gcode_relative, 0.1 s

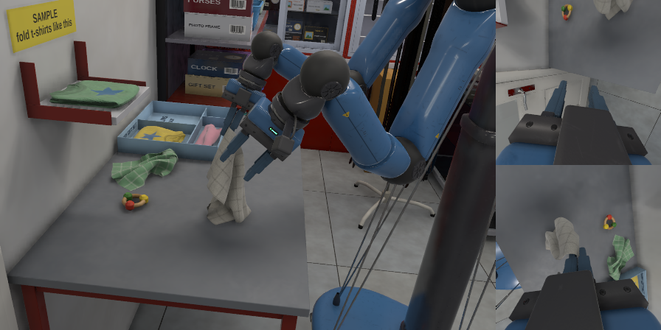R 566 135 1045, 35 21 -91, 94 -8 34, 6. L 510 434 1105, 56 -19 -81, -81 7 -58, 44. Base. Camera 457 1141 1443, 5 -90 -43, -99 -8 7

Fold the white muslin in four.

T1 G91 G1 X-0.7 Y-10.2 Z-11.1 A-1.0 B1.0 C-0.4 S5.6
